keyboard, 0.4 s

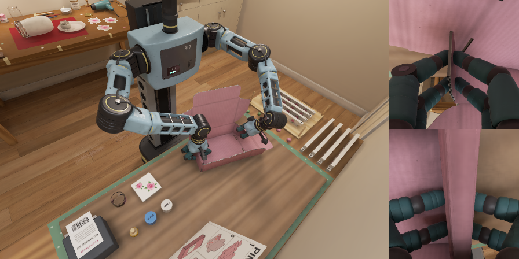R 53 769 471, -1 100 -1, -94 -1 -33, 11, tips 19 -14 106, 19 13 104, -19 14 104, -19 -12 102. L 276 725 598, -34 85 41, -77 0 -63, 0, tips 18 4 130, 19 -8 131, -19 -6 131, -19 6 129. Base. Camera 782, 5 77 64, 100 -6 0

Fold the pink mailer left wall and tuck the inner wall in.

R> f2 j1 z4 thumb 0 -5 3 index 0 7 4 middle 0 7 4 ring 0 -6 5
